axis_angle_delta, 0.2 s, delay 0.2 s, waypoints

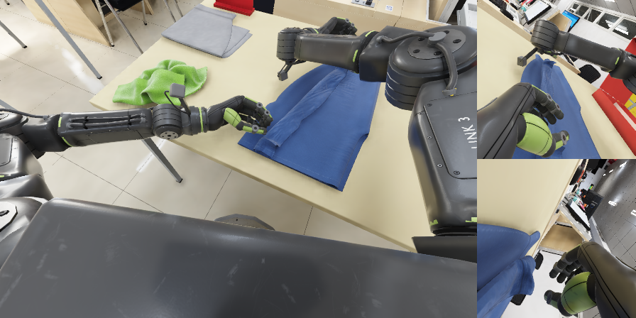R 675 -234 80, 1 -97 -23, 100 2 -2, 19, tips 15 30 125, 21 63 125, 4 64 126, -13 63 122, -28 65 109. L 363 -10 72, -29 -94 -19, -95 30 -1, 18, tips 16 -30 124, 21 -63 125, 4 -63 125, -12 -62 121, -28 -64 109. Base. Head 9 63. Camera 85 11 428, 45 7 -89, 15 -99 0

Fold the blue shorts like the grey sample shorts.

right position: 0.1 0.3 0.0; gripper: 2.7; thumb: 0.0 -0.4 0.0; index: 0.0 0.3 0.0; middle: 0.0 0.3 0.0; ring: 0.0 0.5 0.0; little: 0.0 0.5 0.0
left position: 0.1 0.3 0.1; rotation: 0.99 -0.08 -0.10 0.2; gripper: 2.7; thumb: 0.0 0.4 0.0; index: 0.0 -0.4 0.0; middle: 0.0 -0.4 0.0; ring: 0.0 -0.5 0.0; little: 0.0 -0.5 0.0
base: 0.0 0.0 0.0
head: 0.4 -0.3
